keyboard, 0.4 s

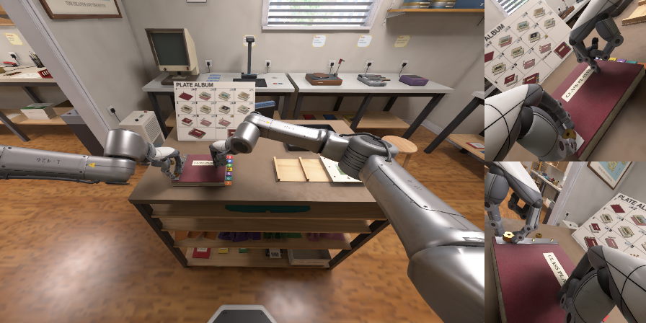R -109 474 499, -18 98 1, -63 -12 77, 0, tips 22 48 87, 19 52 135, 7 47 80, -11 44 72. L -264 463 444, 0 100 -1, -34 -1 -94, 12, tips 16 -35 134, 26 -64 135, 7 -63 135, -11 -46 60. Base. Head 0 42. Camera 517, 0 67 74, 100 0 0

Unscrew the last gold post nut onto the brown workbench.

R> index 0 1 0 L> w1 q48 x12
